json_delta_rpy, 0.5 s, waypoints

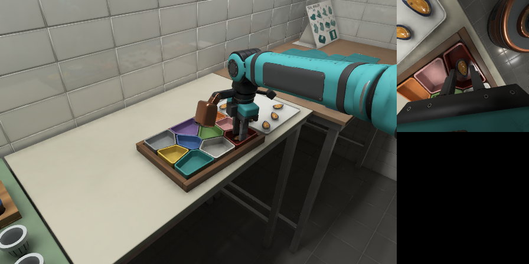R 638 -100 43, 0 0 -100, -97 25 0, 31. Camera 146 433 539, 66 -50 -57, -60 -80 0

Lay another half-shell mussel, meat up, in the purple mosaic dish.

{"arm": {"position": {"x": 17.7, "y": -67.9, "z": 41.1}, "rotation": {"roll": 0.0, "pitch": 0.0, "yaw": 1.3}}}
